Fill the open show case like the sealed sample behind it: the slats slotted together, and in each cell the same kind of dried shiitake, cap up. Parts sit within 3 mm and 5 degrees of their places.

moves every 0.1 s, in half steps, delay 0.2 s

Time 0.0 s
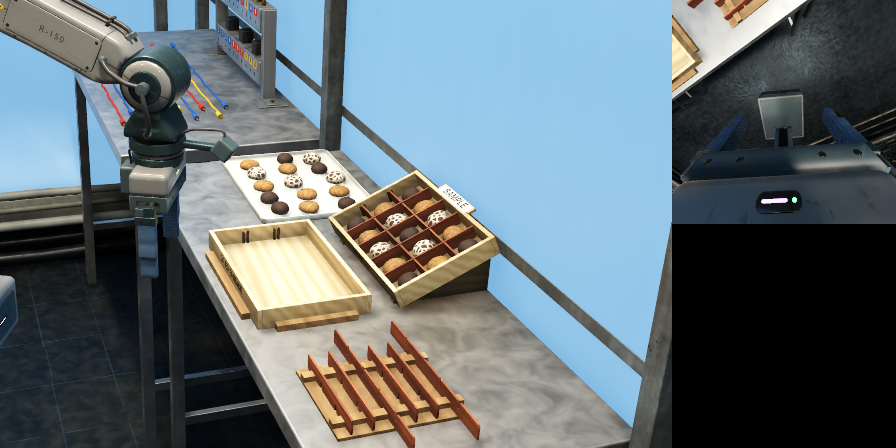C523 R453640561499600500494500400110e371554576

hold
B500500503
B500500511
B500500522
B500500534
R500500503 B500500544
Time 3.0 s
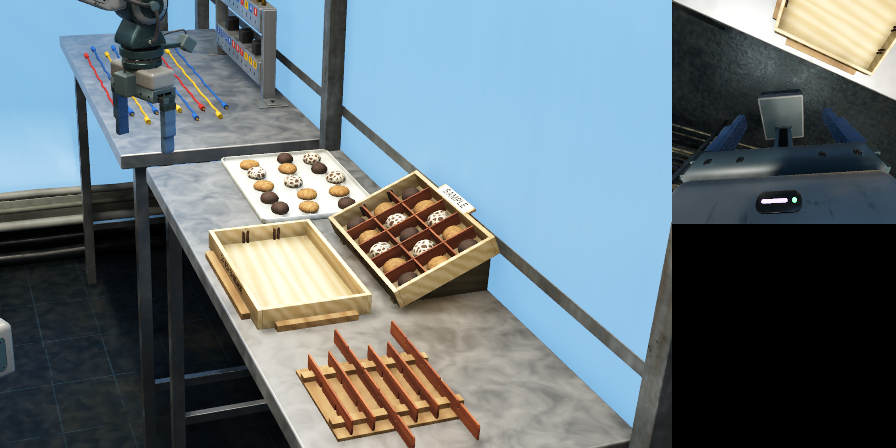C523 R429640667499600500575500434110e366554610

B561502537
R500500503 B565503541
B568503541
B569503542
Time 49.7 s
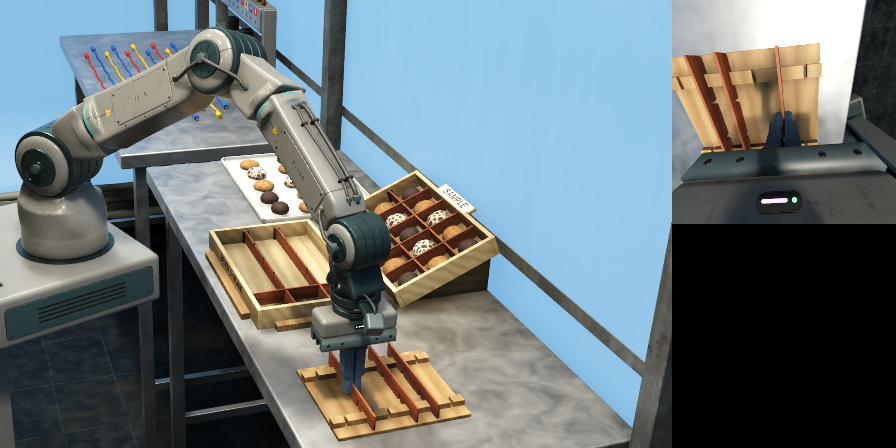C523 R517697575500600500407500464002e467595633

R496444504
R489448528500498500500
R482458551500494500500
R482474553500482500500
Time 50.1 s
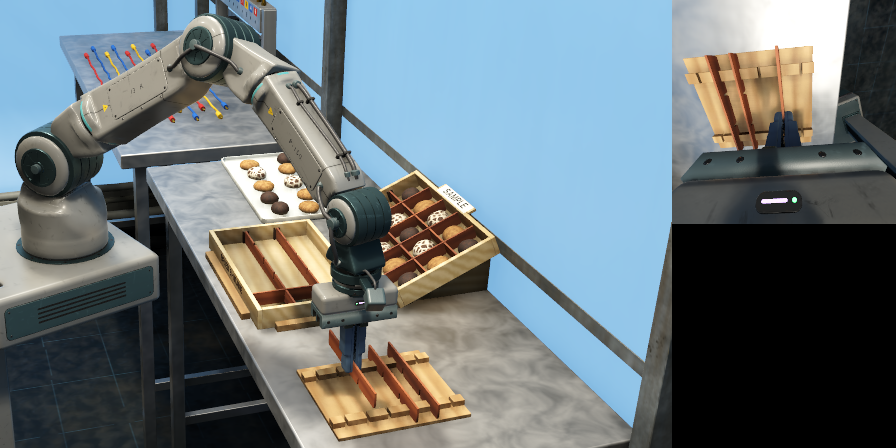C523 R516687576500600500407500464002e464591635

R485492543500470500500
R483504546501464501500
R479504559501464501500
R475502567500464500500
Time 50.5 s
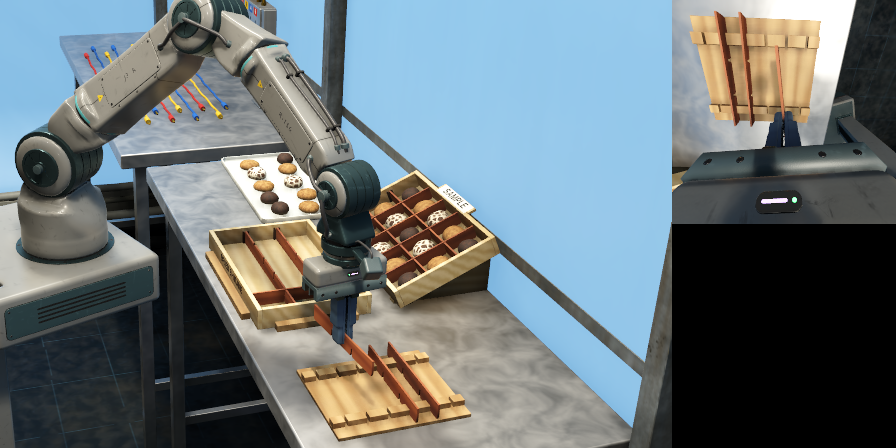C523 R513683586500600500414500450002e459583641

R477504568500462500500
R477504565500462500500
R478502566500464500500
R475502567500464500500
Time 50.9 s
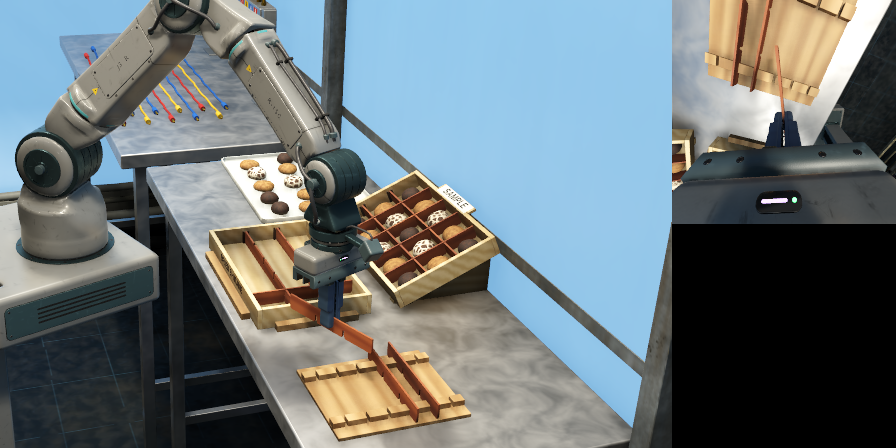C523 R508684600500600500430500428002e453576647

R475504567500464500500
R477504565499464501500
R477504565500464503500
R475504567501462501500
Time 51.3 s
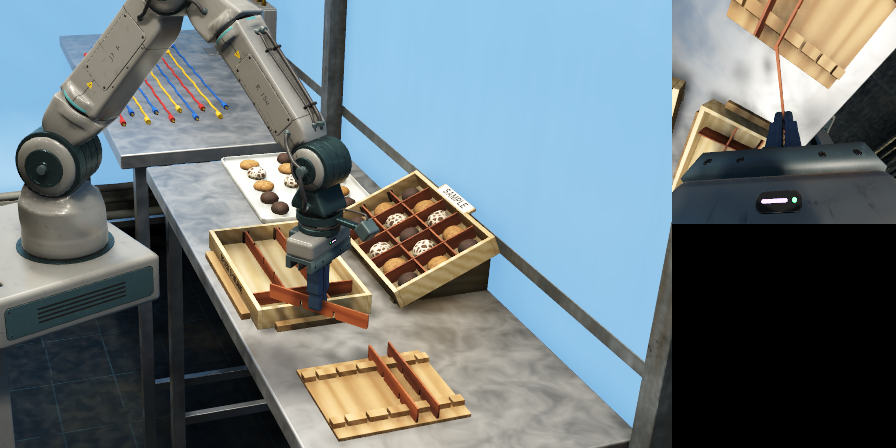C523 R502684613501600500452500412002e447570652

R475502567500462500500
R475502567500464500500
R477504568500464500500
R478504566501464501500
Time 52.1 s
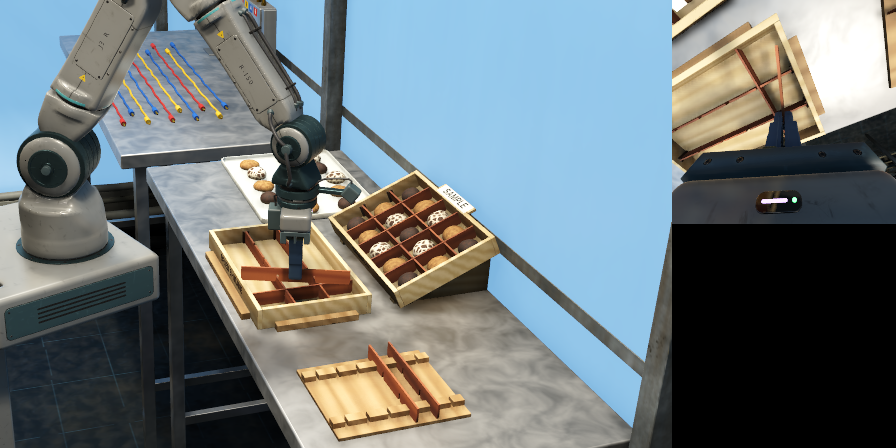C523 R492686641500600500504500400002e437563660

R478504564500466500500
R483502552500472500500
R487502539501478501500
R493502520
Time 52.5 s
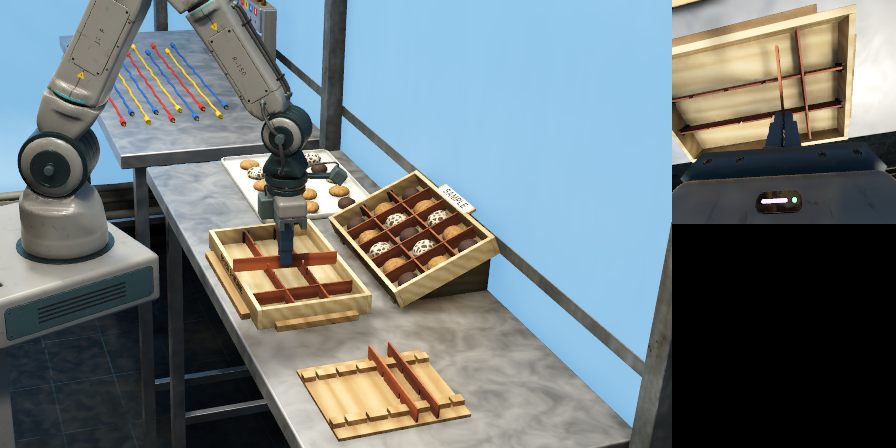C523 R488687655500600500529500404002e432560664

R497500506500496500500
hold
hold
hold
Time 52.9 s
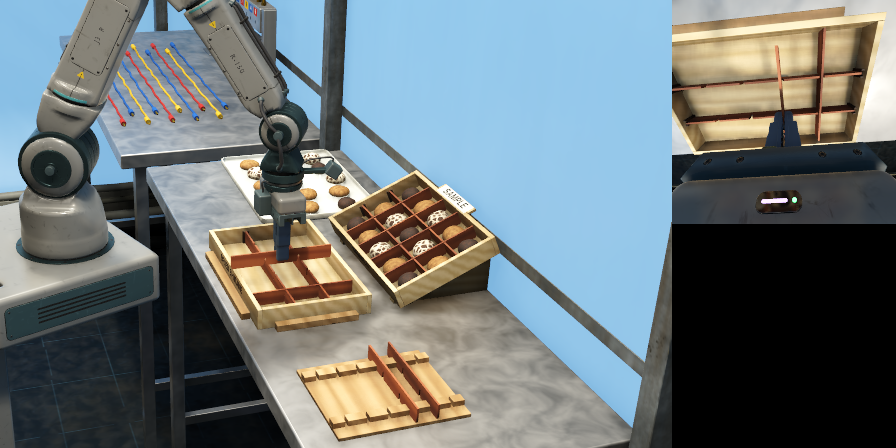C523 R486687658500600500537500407002e431560665

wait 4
R516504506
R528508511
R523510510
R510510504
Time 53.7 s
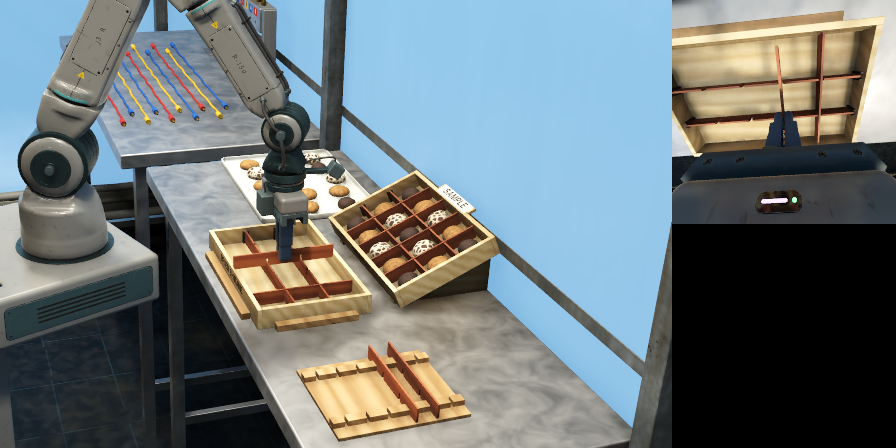C523 R488687659500600500537500407002e432560665

R501508501
R500508500
R500508500
R500508500
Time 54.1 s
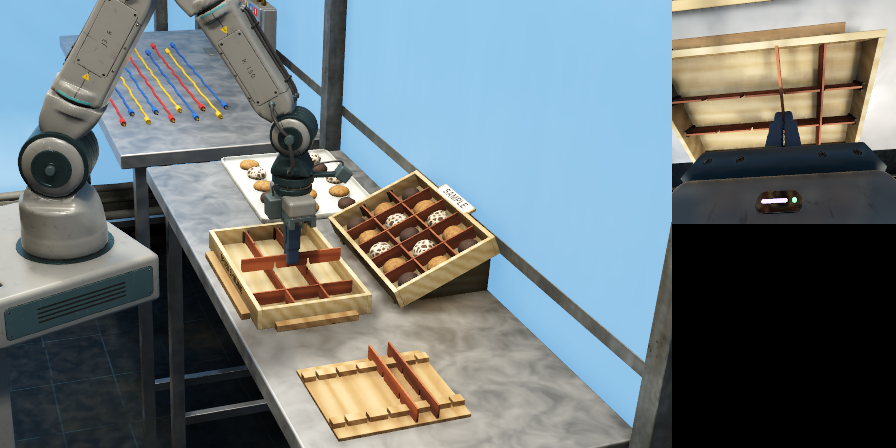C523 R490689660500600500537500407002e435562666

R500506500
hold
hold
hold
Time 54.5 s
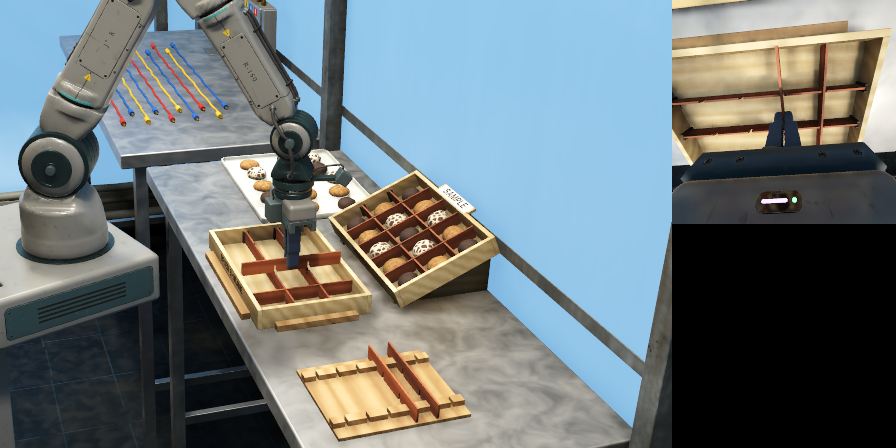C523 R490691660500600500537500407002e437562666

R500502500
R500506500
R500510500
R500510500
R500510500
R500512500
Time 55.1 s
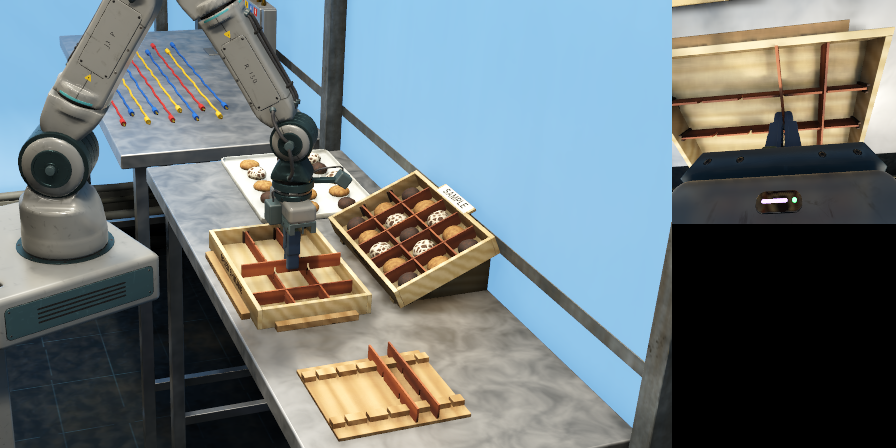C523 R490692660500600500537500407002e438563666

R500512500
R500510500
R500510500
R500510500
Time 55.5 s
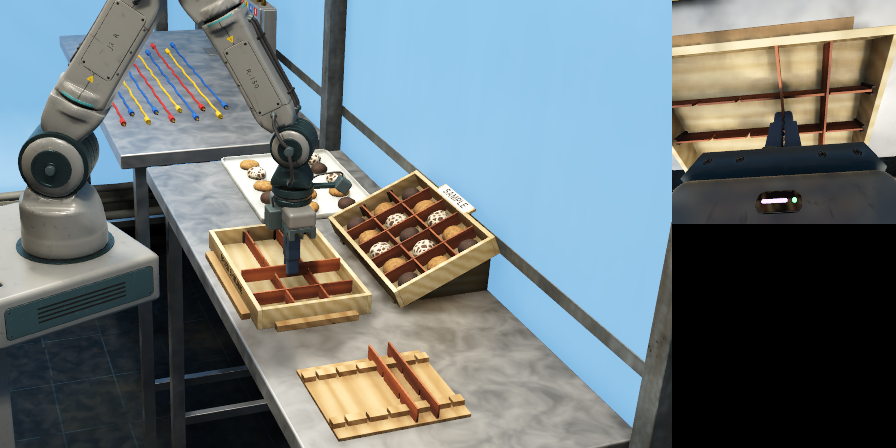C523 R490694660500600500537500407002e439564666

R500510500
R500510500
R500510500
R500510500
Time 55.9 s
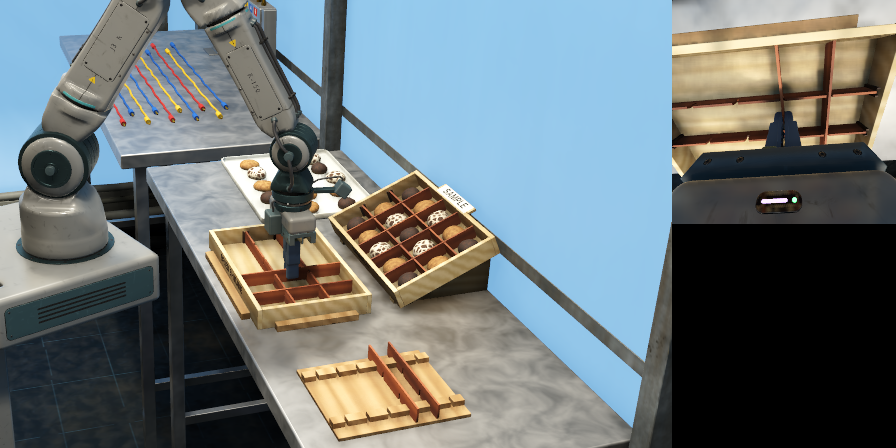C523 R490696660500600500537500407002e441565666

R500500500
hold
hold
hold
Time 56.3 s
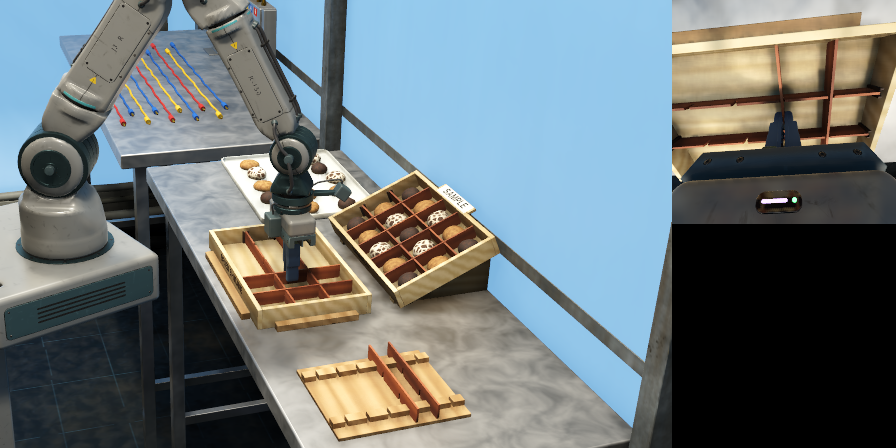C523 R490697660500600500537500407002e442565666

hold
hold
R500500500500500500514
hold
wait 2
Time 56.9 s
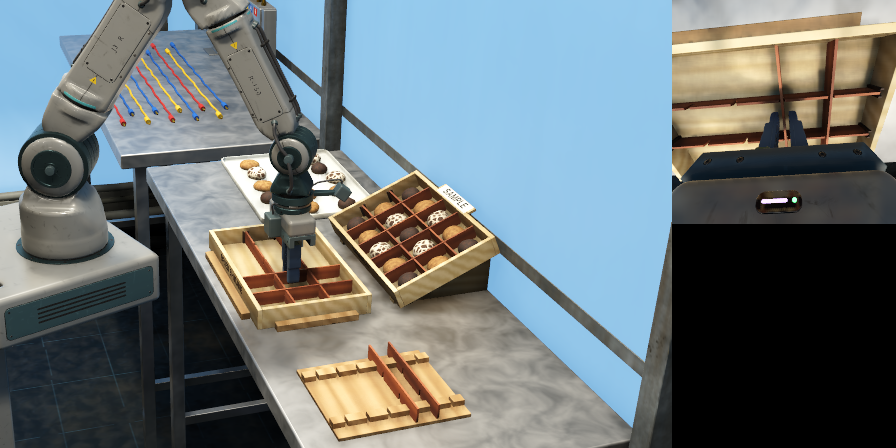C523 R490697660500600500537500407016e442565666

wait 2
R500484500
R500468500
R500454500
R501448496
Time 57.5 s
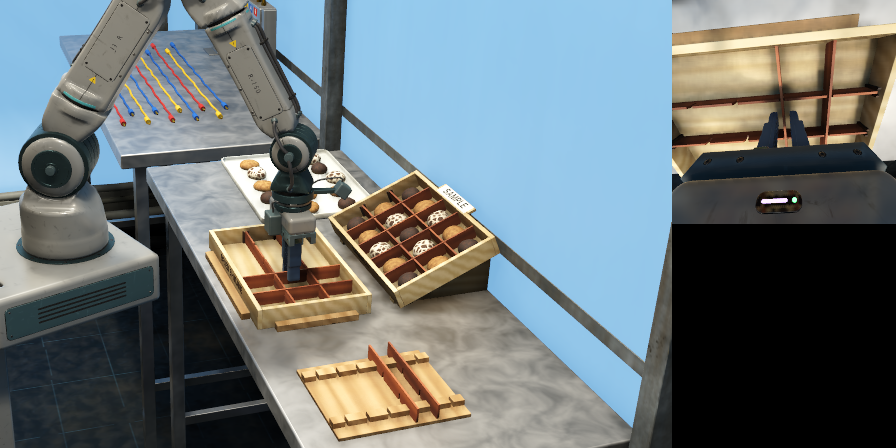C523 R490695660500600500537500407016e441565666

R513450474500502500500
R523458453500506500500
R526476453500518500500
R519494463500530500508
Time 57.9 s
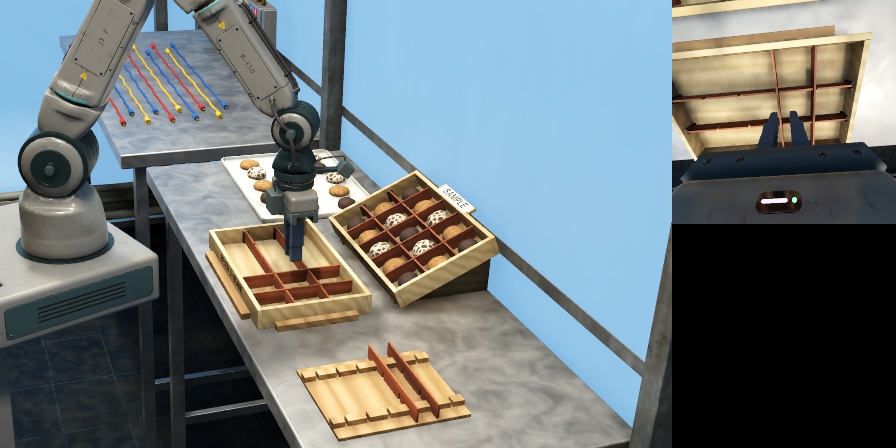C523 R492685657500600500536500407016e434561665

R521504462500536500500
R527504449500536500500
R531504442500538500500
R531504442500538500500
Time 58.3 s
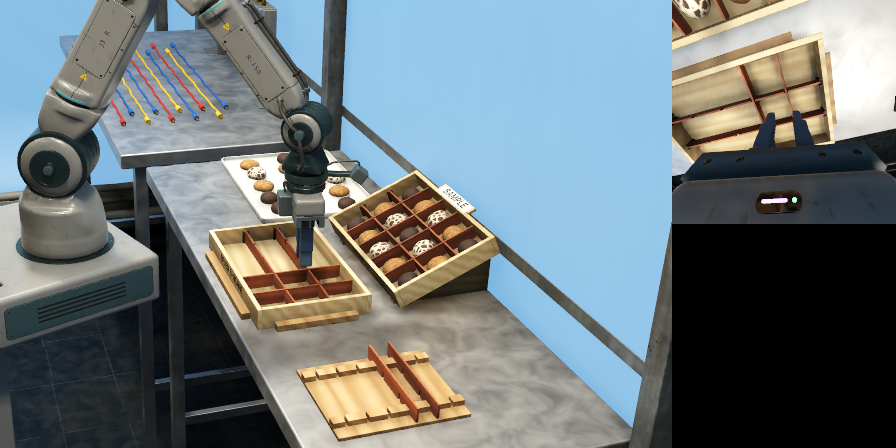C523 R497683648500600500515500401024e436562663

R529504443500536500500
R529504443500536500500
R529504443500536500500
R529504443499536499500
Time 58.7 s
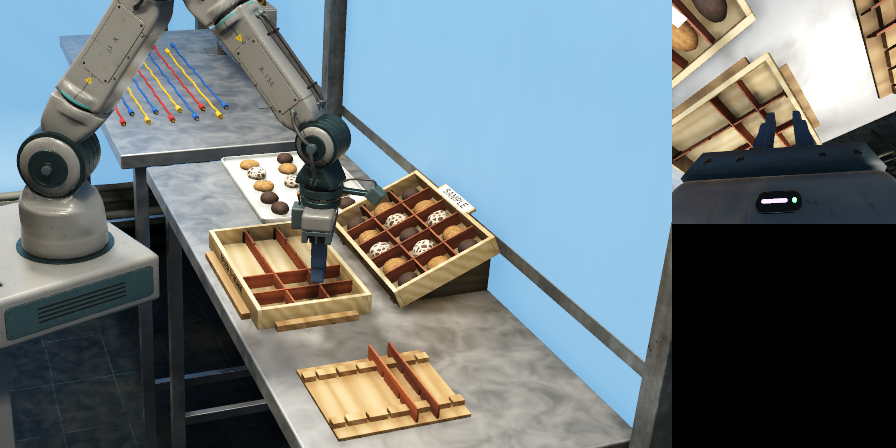C523 R503684635500600500488500401024e442566660

R529504443499538499500
R531504444500538500500
R529504443500536500500
R529504443500536500500
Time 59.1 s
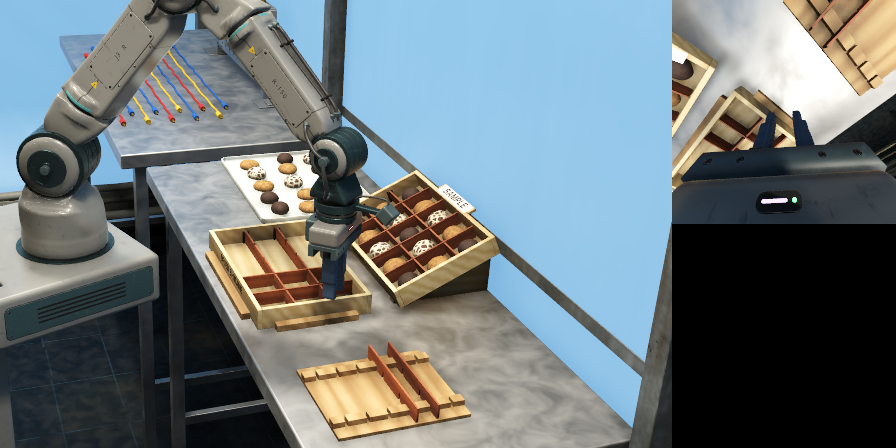C523 R510685624500600500462500408024e449570657

R529504443500536500500
R531504444500536497500
R531504442499536499500
R529502443500536500500
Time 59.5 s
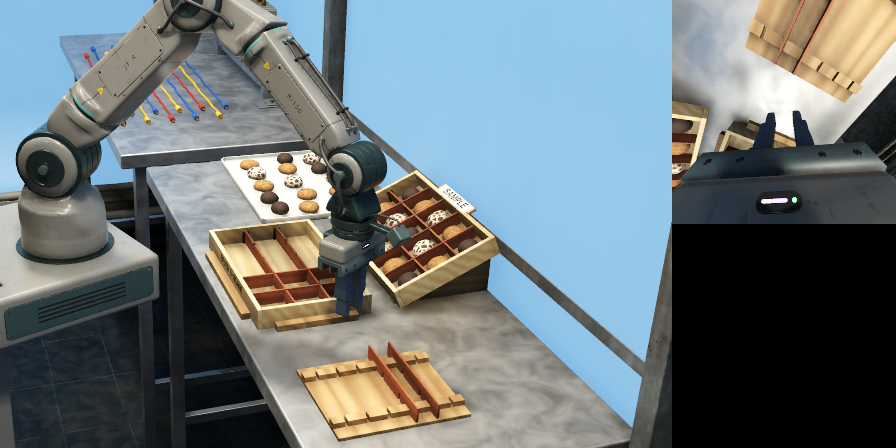C523 R516686612499600500439500421024e456576653

R529504443500538500500
R529506443500538500500
R529504443500536500500
R527504446499534499500
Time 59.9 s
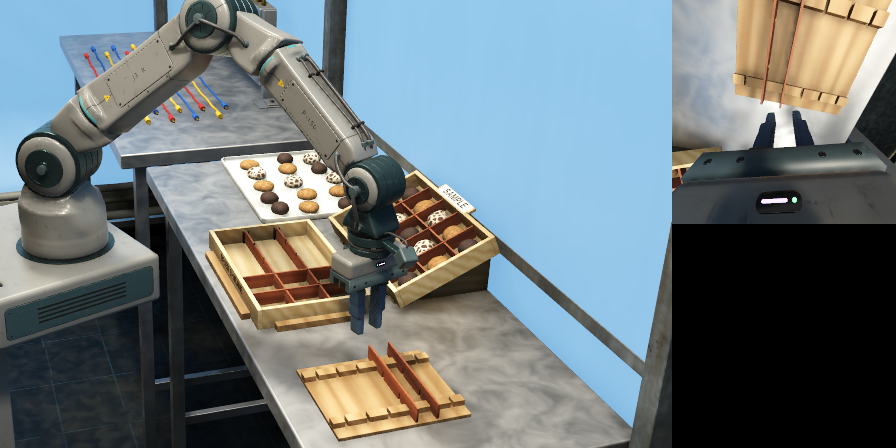C523 R522687599500600500419500441024e462584648

R522502455500528497500
R518502468501522499500
R510500482500512500500
hold
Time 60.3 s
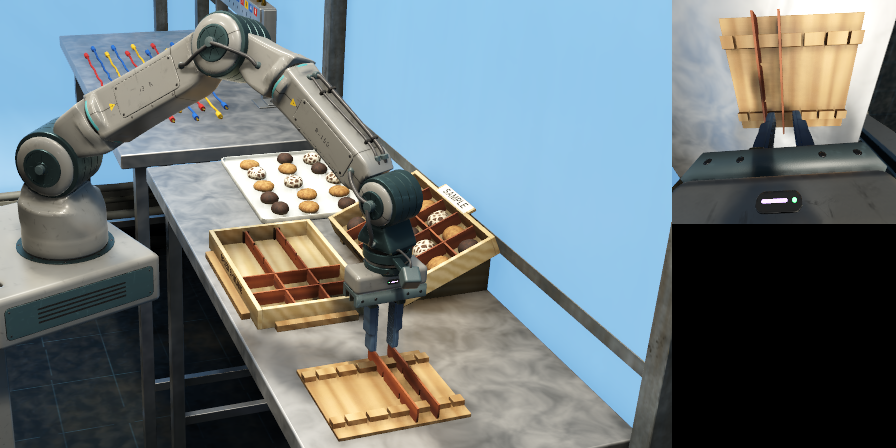C523 R528687589500600500408500460024e467592643

hold
hold
hold
hold
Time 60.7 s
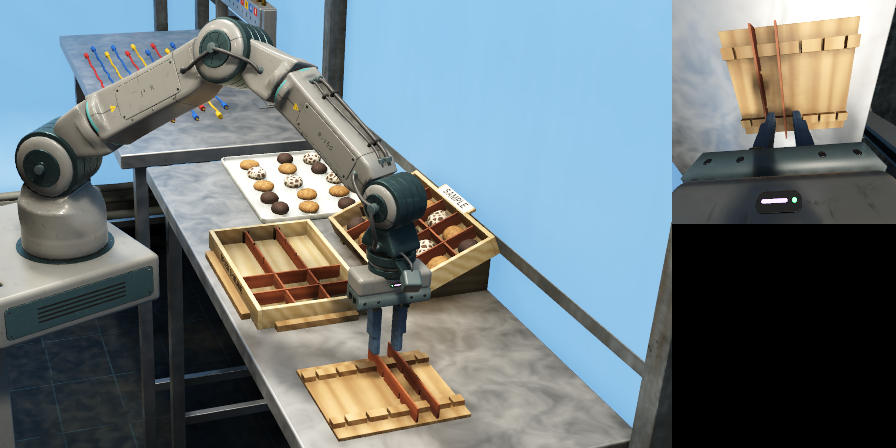C523 R529688588500600500407500464024e468594642

hold
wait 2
R507508480
R516520461
R515538460
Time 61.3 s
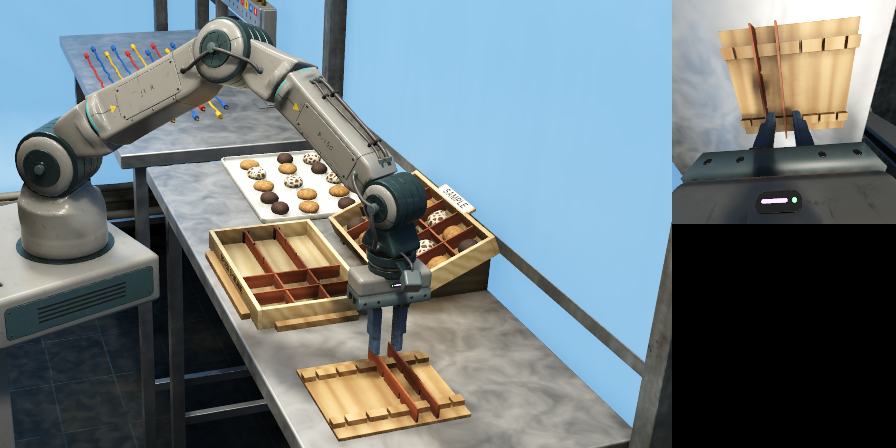C523 R529688588500600500407500464024e468594642

R510546477
R502538491
R501524499
R500510500
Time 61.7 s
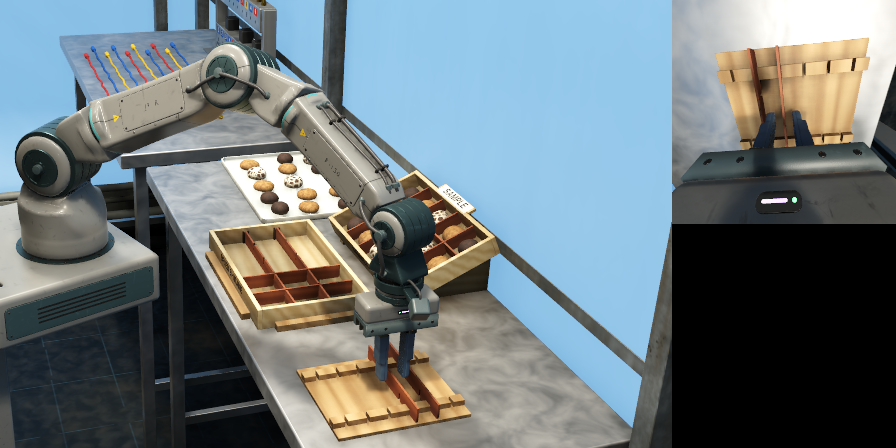C523 R532695581500600500407500464024e472602636

hold
hold
R500500500500500500476
hold
hold
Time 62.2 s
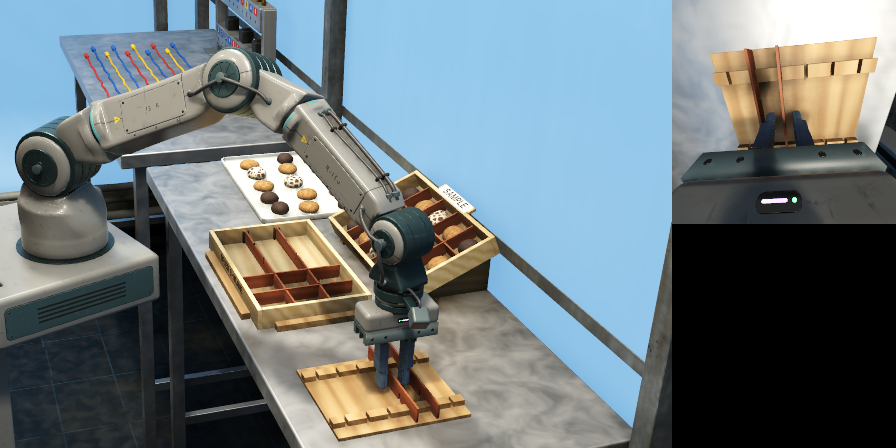C523 R532698581500600500407500464024e472603635

hold
hold
hold
R499484499
R499466499
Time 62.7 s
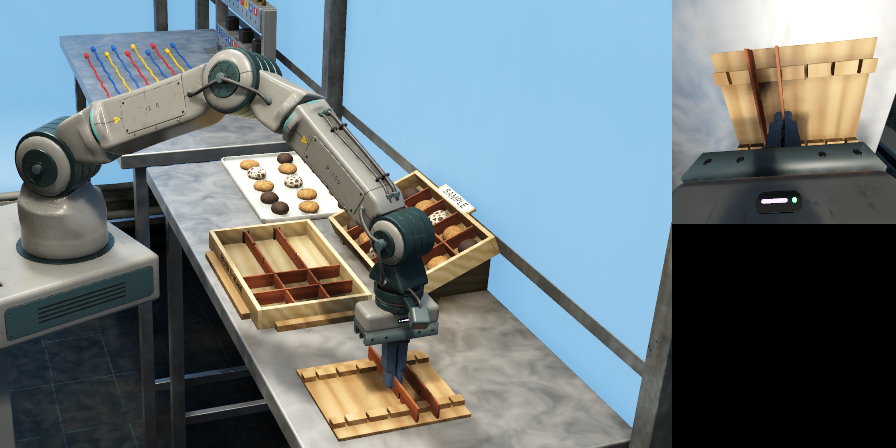C523 R532698581500600500407500464002e472603635

R499450501
R497444506
R487446526500498500500
R473458548500494500500
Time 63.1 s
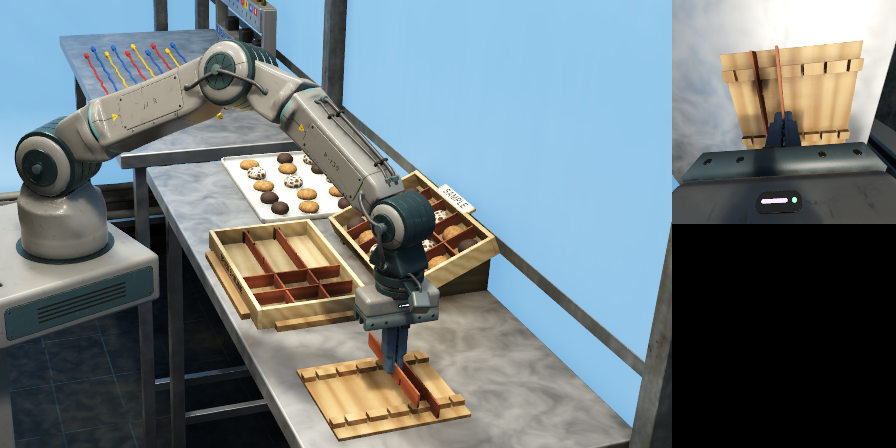C523 R531690581500600500407500464002e471600636

R470476554500484500500
R472492550500472500500
R470502554501464501500
R464504567500462500500
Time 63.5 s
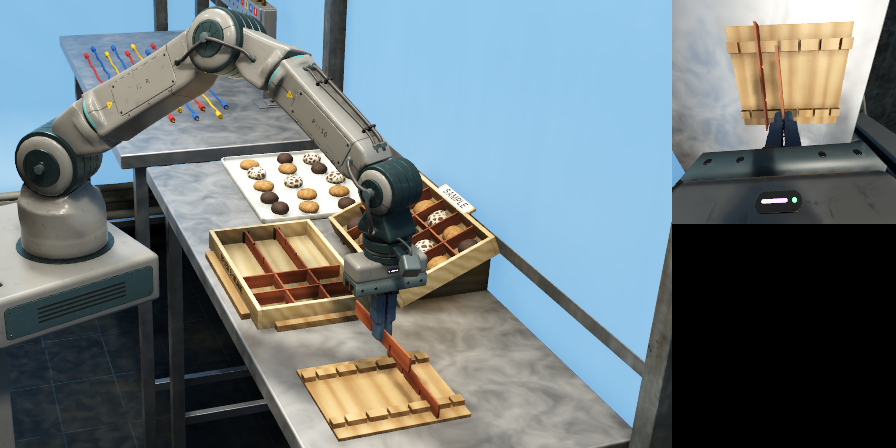C523 R527683590501600500410500456002e466590642

R460502572499462501500
R460502574499464501500
R460504572500464500500
R459504573500464500500
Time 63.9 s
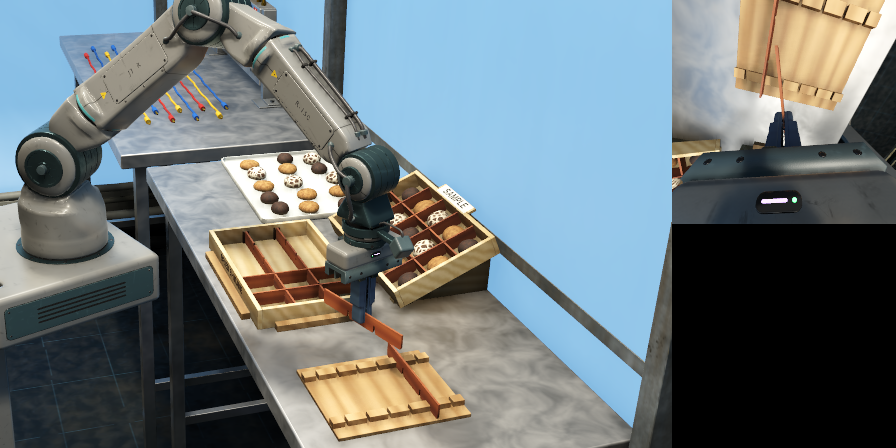C523 R519683603500600500426500433002e460581649

R459502573501462501500
R462504573501462501500
R462504573500464500500
R460504572500464500500
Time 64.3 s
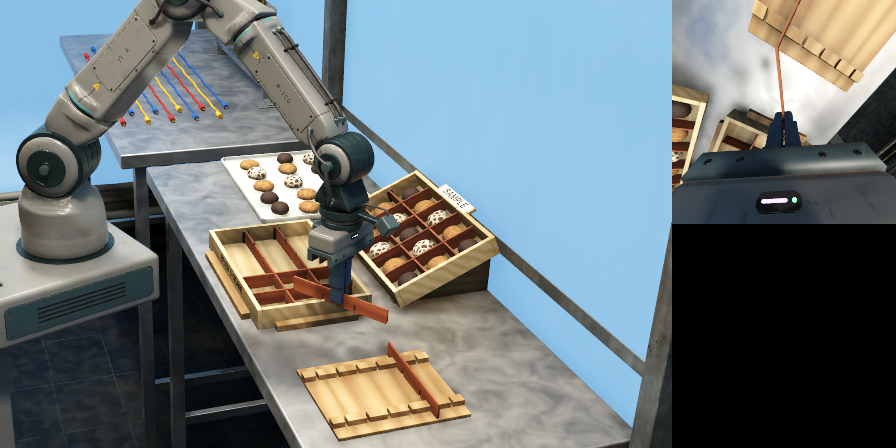C523 R510684619500600500446500416002e452573655

R459502573500464500500
R460502572501464501500
R460502574500464503500
R460504574499464501500
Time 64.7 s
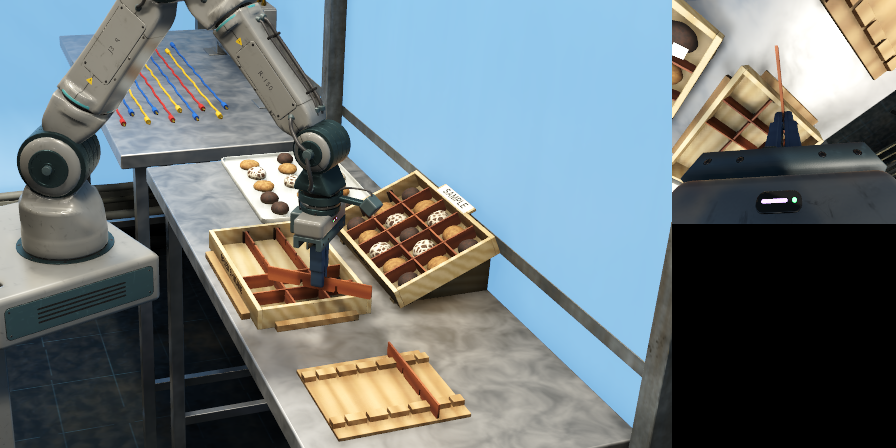C523 R502685634501600500470500404002e444567660

R460504574500462500500
R460504572500462500500
R460504572500464500500
R460504574500464500500
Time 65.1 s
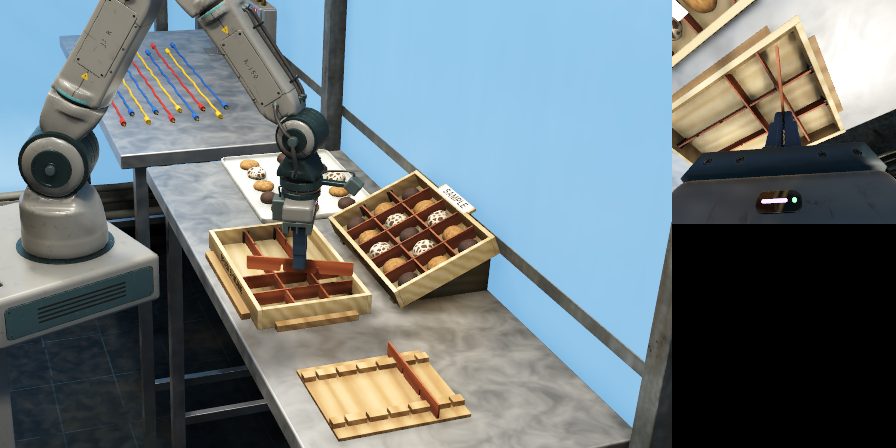C523 R493686650500600500497500400002e437562664

R460502574500464500500
R461502570501464501500
R468502557501470501500
R477502541501480501500
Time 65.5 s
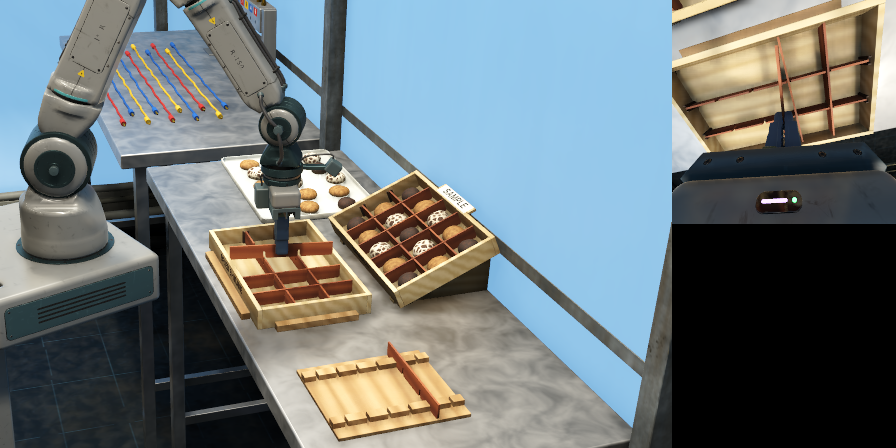C523 R485686665500600499524499403002e430559668

R488502522500490500500
R498500509500496500500
R500500500
hold
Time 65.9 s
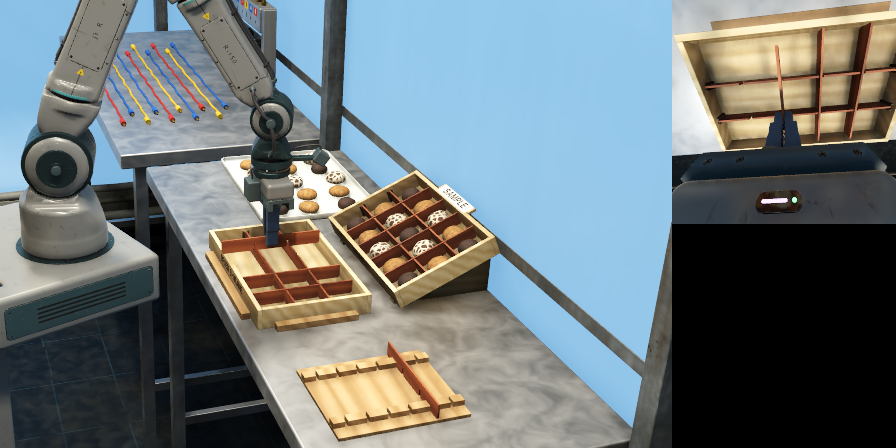C523 R481687672500600500536500407002e427558670

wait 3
R500500500
hold
hold
R514504505
R528508511
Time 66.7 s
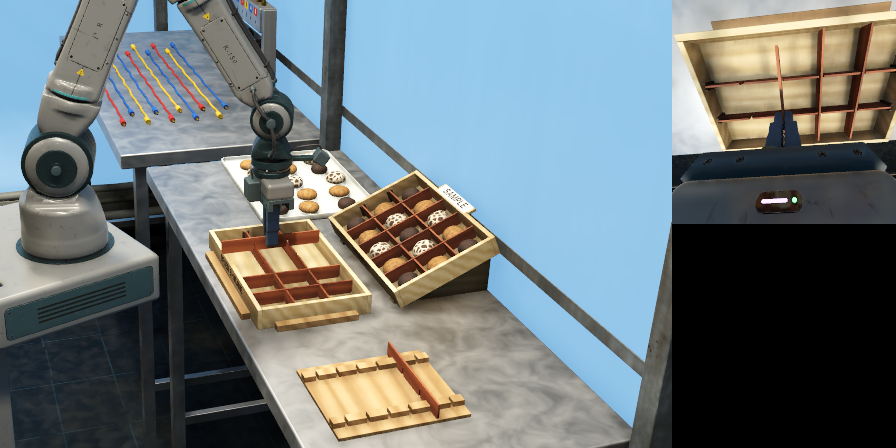C523 R481687672500600500536500407002e427558670

R525510509
R510510504
R503508500
R501508501
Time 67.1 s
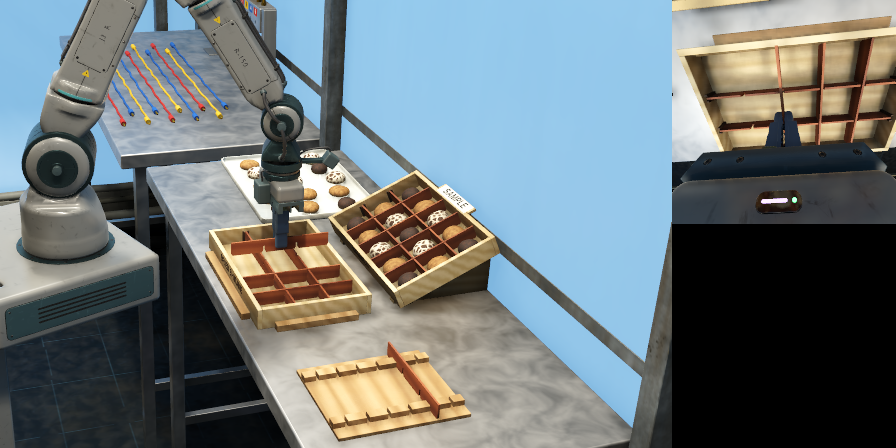C523 R485689674500600500536500407002e431560671

R500508500
R500510500
R500506500
R500502500
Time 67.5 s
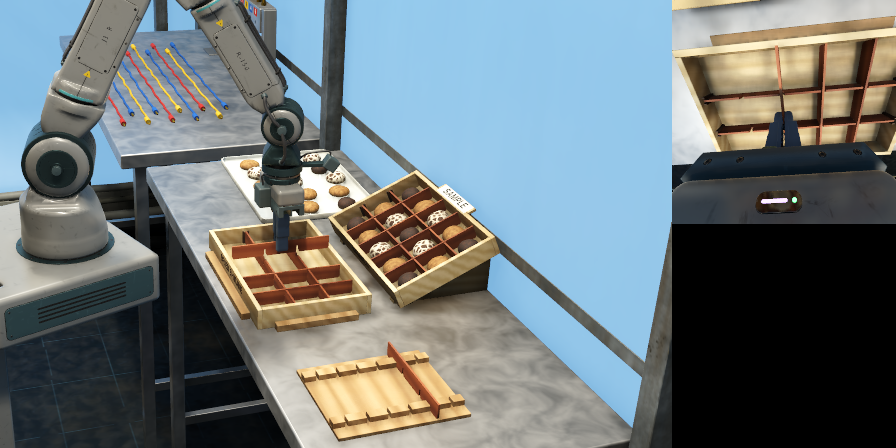C523 R485690674500600500536500407002e432561672

hold
hold
hold
R500504500
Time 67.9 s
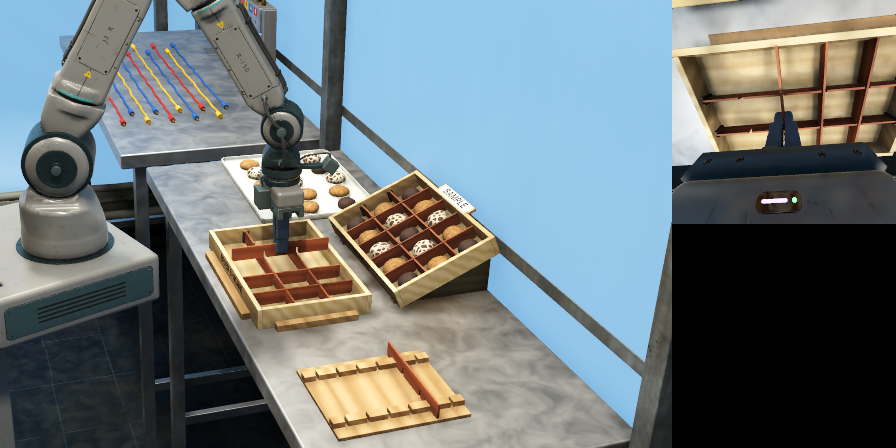C523 R485691674500600500536500407002e433561672

R500508500
R500512500
R500512500
R500510500
R500510500
